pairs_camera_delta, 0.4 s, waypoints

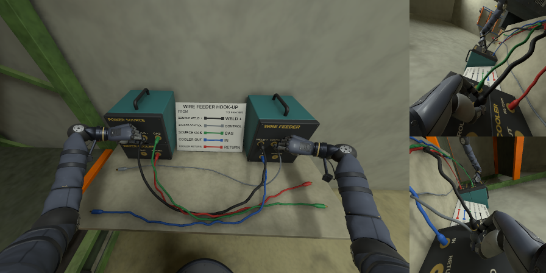R 347 55 655, -34 4 94, -90 -30 -31, 6, tips 15 31 124, 16 59 125, 7 45 63, -10 43 56, -22 42 51. L -305 21 660, 39 26 88, -91 28 31, 9, tips 16 -29 124, 16 -61 125, 6 -45 62, -10 -43 56, -22 -41 51. Base. Head 0 42. Camera 636, 0 -74 -67

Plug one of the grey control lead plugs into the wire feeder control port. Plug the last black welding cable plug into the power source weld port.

R: position x=+2 y=+0 z=-1 rotation rx=-0.1 ry=+0.1 rz=+0.0 grip=-6 thumb thumb_x=+2 thumb_y=+20 thumb_z=-7 index index_x=+3 index_y=-20 index_z=-8 middle middle_x=+0 middle_y=-1 middle_z=+1 ring ring_x=+0 ring_y=+0 ring_z=+0 little little_x=+0 little_y=+0 little_z=+0 | L: position x=+0 y=-1 z=+1 rotation rx=-0.1 ry=+0.1 rz=+0.0 grip=-9 thumb thumb_x=+3 thumb_y=-30 thumb_z=-12 index index_x=+5 index_y=+29 index_z=-13 middle middle_x=+0 middle_y=+0 middle_z=+0 ring ring_x=+0 ring_y=+0 ring_z=+0 little little_x=+0 little_y=+0 little_z=+0 | base forward=+0 left=+0 turn_left=+0.0
